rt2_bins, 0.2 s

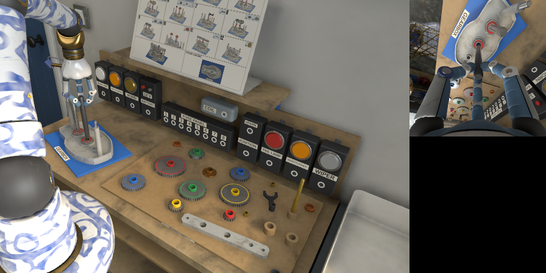R 454 349 189, 0 0 -100, 99 -12 0, 11, tips 0 -13 146, 13 7 146, -11 6 146. Base. Camera -122 -467 685, 72 43 -55, 54 -84 7

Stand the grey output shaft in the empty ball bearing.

0 128 130 127 128 128 128 255 128 128 128 128 128 128 128 128 128 128 128 128
